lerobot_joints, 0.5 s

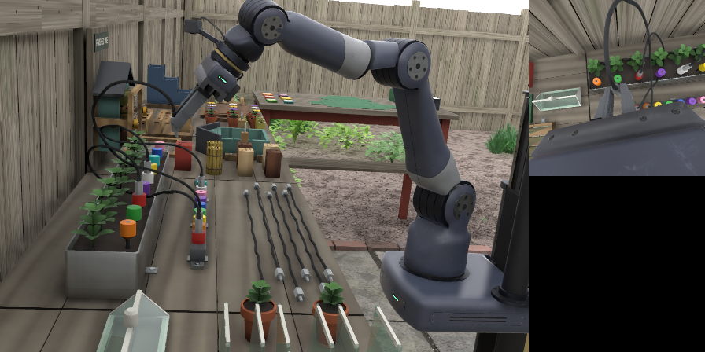R joints -26 37 37 -17 73 18, 669 228 290, 61 -2 -79, 11 -99 11, 15. Torso joints 388. Base. Camera 626 1259 472, -11 -96 -26, -99 9 7
{"j1.pos": -26.1, "j2.pos": 36.9, "j3.pos": 36.7, "j4.pos": -17.5, "j5.pos": 72.9, "j6.pos": 18.1, "grip.pos": 14, "t1.pos": 387.8, "forward.pos": 0.0, "left.pos": 0.0, "turn_left.pos": 0.0}

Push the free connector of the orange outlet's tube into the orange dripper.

{"j1.pos": -31.2, "j2.pos": 48.9, "j3.pos": 27.7, "j4.pos": -23.9, "j5.pos": 65.6, "j6.pos": 34.1, "grip.pos": 0, "t1.pos": 387.8, "forward.pos": 0.0, "left.pos": -0.1, "turn_left.pos": 0.0}
